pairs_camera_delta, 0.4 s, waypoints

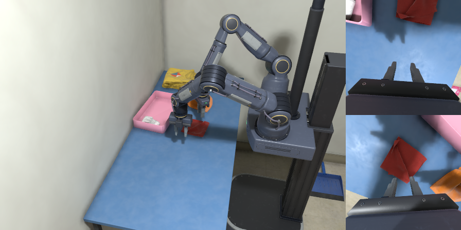R 162 -11 1760, 2 80 59, -33 -56 76, 35. L 43 96 1594, 4 78 63, 96 14 -23, 38. Base. Camera 1159, -3 -80 -60

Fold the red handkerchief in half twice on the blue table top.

R: position x=+12 y=+32 z=-20 rotation rx=+1.2 ry=+18.4 rz=+12.4 | L: position x=-8 y=+19 z=-25 rotation rx=-1.3 ry=-0.3 rz=+0.5 | base forward=+0 left=+0 turn_left=+0.0
